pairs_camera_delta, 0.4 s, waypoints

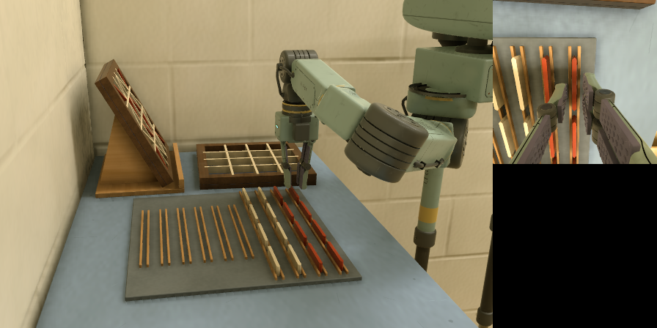R 106 33 1166, 0 95 32, 99 -5 16, 18. Base. Camera 1281, 0 -95 -32

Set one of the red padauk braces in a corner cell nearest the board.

position x=+0 y=+13 z=+5 rotation rx=-0.1 ry=-0.3 rz=-0.1 grip=-1 | base forward=+0 left=+0 turn_left=+0.0
